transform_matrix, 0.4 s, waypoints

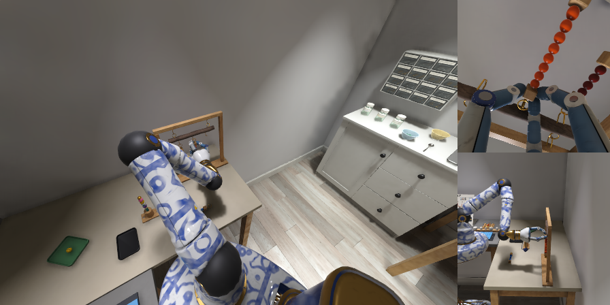R 462 -378 230, 84 -53 2, 53 84 9, 13, tips 0 -21 147, 10 6 145, -8 6 146. Base. Camera -17 80 766, 38 -63 -68, -86 -52 0
matrix: 0.069 0.531 0.845 0.462 0.065 0.843 -0.535 -0.378 -0.996 0.092 0.024 0.230; gripper: 0.013; thumb: 0.000 -0.021 0.147; index: 0.010 0.006 0.145; middle: -0.008 0.006 0.146
base: 0.000 0.000 0.000

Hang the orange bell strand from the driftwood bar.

matrix: 0.068 0.531 0.844 0.470 0.065 0.842 -0.535 -0.382 -0.996 0.091 0.023 0.218; gripper: 0.001; thumb: 0.000 -0.009 0.142; index: 0.010 0.001 0.144; middle: -0.004 -0.004 0.142
base: 0.001 0.000 -0.001
